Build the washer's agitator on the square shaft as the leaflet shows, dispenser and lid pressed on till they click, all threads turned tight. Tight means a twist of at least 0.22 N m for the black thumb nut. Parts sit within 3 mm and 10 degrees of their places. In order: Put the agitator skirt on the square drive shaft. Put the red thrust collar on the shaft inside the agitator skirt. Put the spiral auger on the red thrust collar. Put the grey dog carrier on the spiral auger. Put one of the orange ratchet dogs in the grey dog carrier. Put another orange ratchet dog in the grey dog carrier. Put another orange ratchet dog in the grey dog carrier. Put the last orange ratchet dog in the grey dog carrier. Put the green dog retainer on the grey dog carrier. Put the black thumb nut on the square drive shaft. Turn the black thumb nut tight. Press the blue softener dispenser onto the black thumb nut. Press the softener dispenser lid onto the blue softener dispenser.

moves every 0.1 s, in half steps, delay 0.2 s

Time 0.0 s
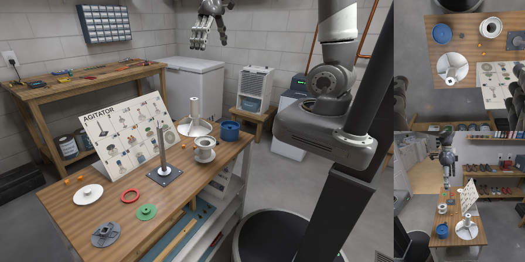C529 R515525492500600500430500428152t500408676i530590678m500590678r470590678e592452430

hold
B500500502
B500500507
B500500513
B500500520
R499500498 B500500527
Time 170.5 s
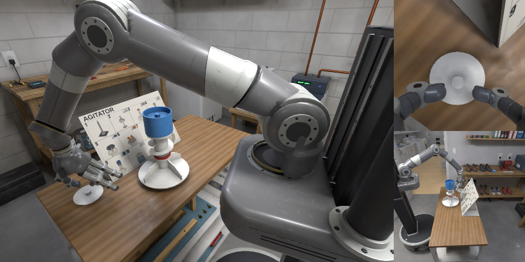C529 R391638391503599514600496503036t500469658i530623658m500528660r470625657e459505356

R500534500
R500536500t500504500m500496501
R500534500t500505500
R500528500m500495500
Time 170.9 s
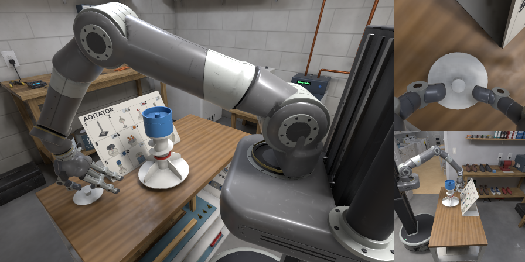C529 R391644391503599514600496503036t500469658i530623658m500528660r470625657e457510357

R500514500t500504500m500494500
Rm500495500
Rt500502500m500495500
Rt500503500m500500499
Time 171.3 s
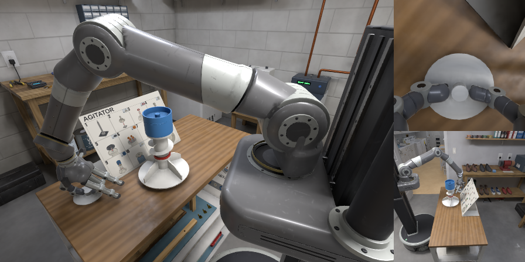C529 R391649391503599514600497503024t500475658i530623658m500522660r470625657e456512357

Rt500503500
Rt500501499i500501499m500495498
Rt500505497i500498502m500485494r500494505
Rt500510494i500495505m500478488r500493506
R500498500t500512494i500491507m500477487r500493506
R500474500t500513494i500492506r500492506
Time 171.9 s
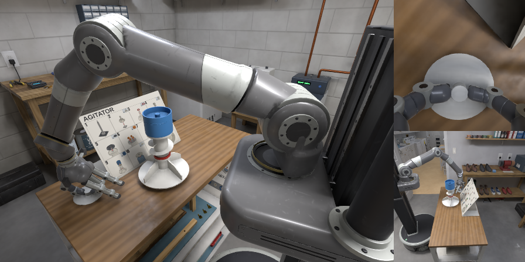C529 R391649391503599514600497503019t500477657i530622660m500519660r470622659e456512357

R500446500i500492506m500478488r500492506e517462504
R500418500t500513494i500492505r500492505
R503404502t500510495i500492505m500482491r500492505
R505394503t500507497i500492505m500486494r500492505
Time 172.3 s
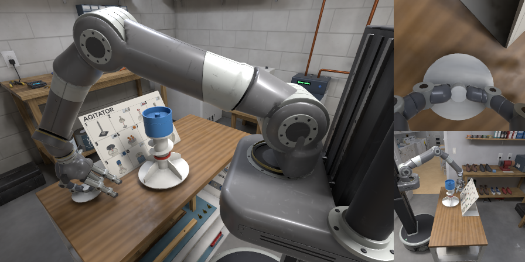C529 R391643391503599514600497503017t500477657i530613667m500518659r470613666e458508357

R509392504t500509496i500492504m500484492r500492505
R513392506t500510495m500482490r500492505
R518394510t500512494i500496502m500479488r500494503
R524394511t500513494i500495502m500477487
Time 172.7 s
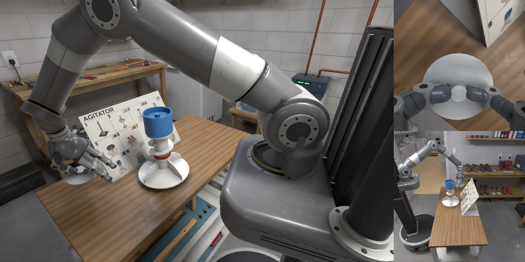C529 R393617392502599514600497503018t500477657i530601674m500518660r470602673e468490355

R530398513e551442503
R538402516r500498501
R544406520m500478487r500497501
R552412523
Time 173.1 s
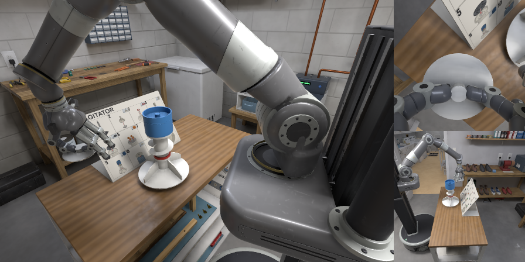C529 R399594394502599515600497503017t500477657i530595676m500518660r470597675e480476355

R560418529
R570428533501500498500
R576438534
R582448536
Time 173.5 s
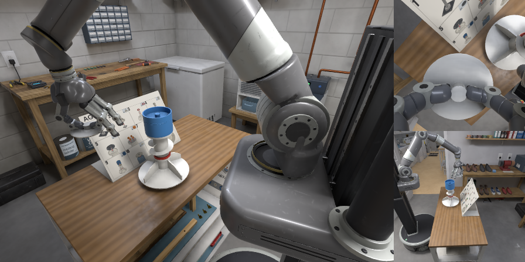C529 R411575400502599515600497503017t500477657i530595676m500518660r470594676e494465354

R587458539
R595470542
R599482543
R599496543
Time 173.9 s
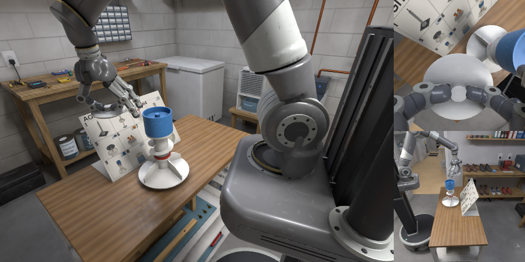C529 R430565408502599515600498503017t500477657i530595676m500518660r470594676e510456354

R595508542
R585518538
R573526532
R550530522
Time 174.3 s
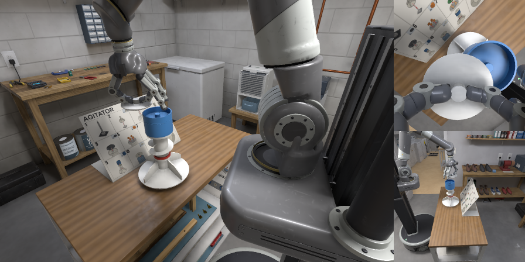C529 R451565417502599515600497503017t500477657i530595676m500518660r470594676e523453354

R530530513t500512494i500499500m500480489
R513518506m500479488
Rt500509496i500499501m500483492r500498501
Rt500508497i500499501m500486493
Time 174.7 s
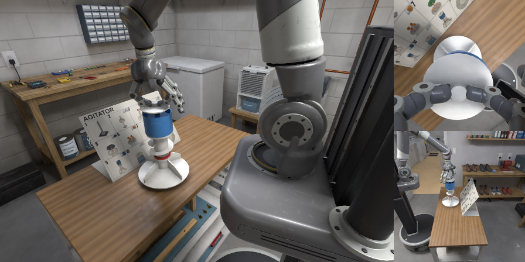C529 R461571421503599515600497503017t500477657i530594676m500518660r470594676e524452355

Rt500505498m500490495
R500500500r500500499
R500502500i500501500
R503506499r500502499
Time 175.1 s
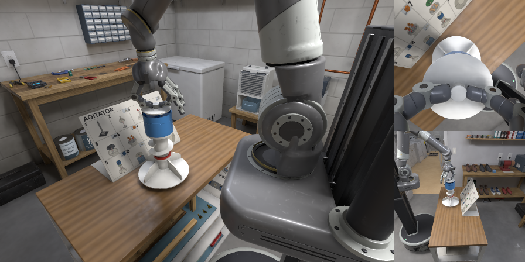C529 R461571421503599515600497503018t500477657i530593677m500518660r470593677e524452355

R503510499
R500512500
R500514500
R500516500
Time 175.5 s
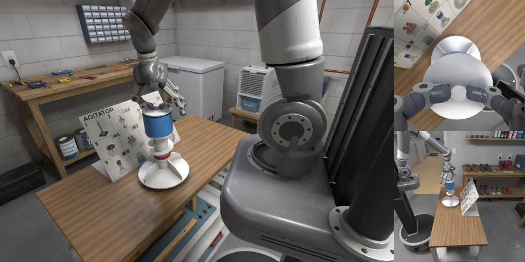C529 R462573421503599515600497503018t500477657i530594677m500518660r470595676e523452355

R500514500
R501518498t500507497i500500499m500487494
Rt500508497m500485493
Rt500510497m500482492
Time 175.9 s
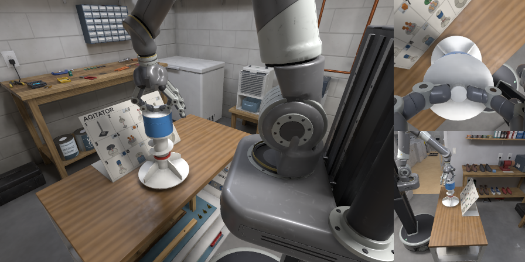C529 R462575421502599515600497503018t500477656i530594677m500519659r470595676e522453356

Rt500511496m500480490
Rt500512495m500478489
Rt500513495
R501506498
R501500498
R500494500501500498500
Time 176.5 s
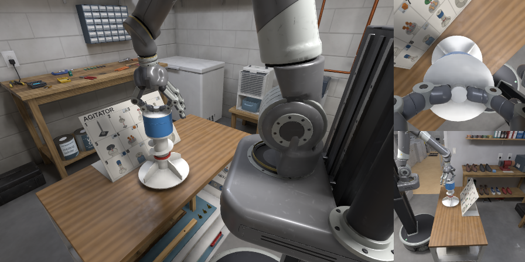C529 R462575421502599515600498503017t500478655i530594676m500518658r470595676e522453356

R500490500
R502490501m500477487
hold
hold
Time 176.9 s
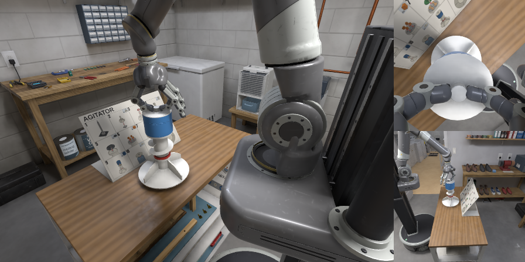C529 R462574421503599515600497503017t500477657i530594676m500518660r470595676e523453356

R500496500t500507497m500488494
Rt500500499m500499500
R500498500t500499500m500501500
Rt500498499m500502499
Rt500497499m500503499
Rt500492501i500509496m500508499r500509496
Rt500492501i500516491m500508500r500519490
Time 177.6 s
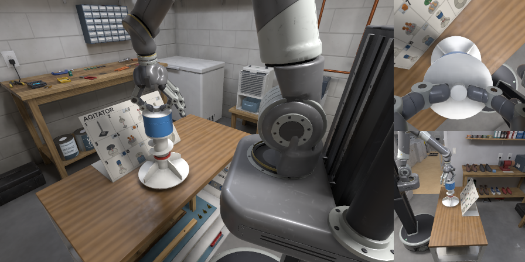C529 R462574421503599515600497503022t500475658i530594676m500520661r470595676e522453356

R500490500t500496501i500517491r500520488
R501470498i500516490m500502500r500516489
R505450496t500501500i500513491r500512491
R512434489i500510492r500508493
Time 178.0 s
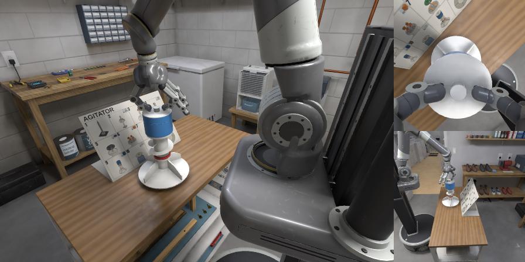C529 R462572421503599515600497503037t500468658i530611667m500528660r470613666e524452355

R521428480i500507494r500505496
R533430472r500502498
R540440466r500504496
R538452465r500503497
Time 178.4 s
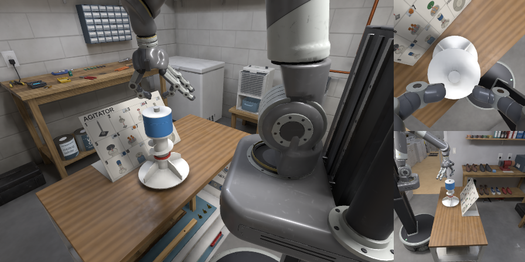C529 R465557418502599516600497503036t500469658i530623658m500528660r470622660e538450351

R533466469r500503497
R527478475
R517488485
R506494494
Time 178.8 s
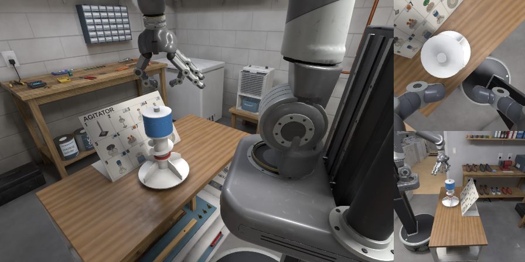C529 R473547411502599516600497503036t500469658i530624657m500528660r470622659e551449347

hold
Rr500504496
hold
hold
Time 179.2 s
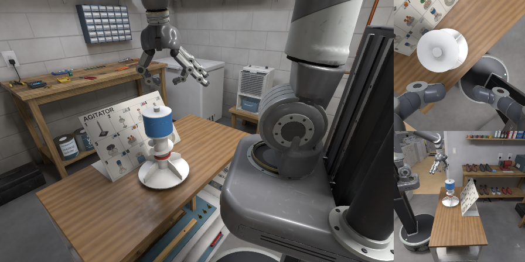C529 R475546409503599515600497503036t500469658i530624657m500528660r470622659e552449346

hold
hold
hold
hold
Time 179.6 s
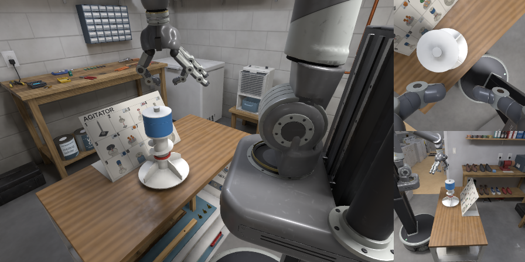C529 R475546409503599515600497503036t500469658i530624657m500528660r470622659e551449346

hold
hold
hold
